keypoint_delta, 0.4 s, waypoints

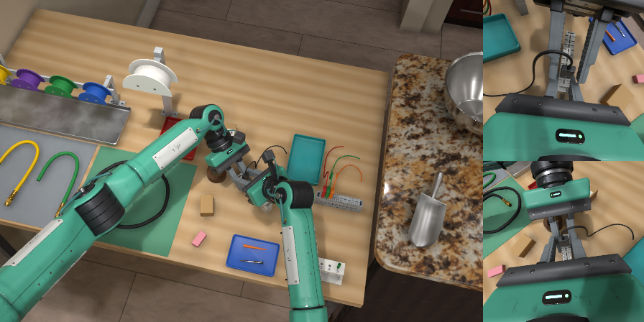R 25 1206 679, -54 61 58, 74 0 68, 30. L 24 1247 682, 48 70 -52, -74 0 -67, 20. Camera 1269, 1 86 52, 100 -1 0

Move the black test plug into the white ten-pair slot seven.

R500500500 L499500498514499514485499488
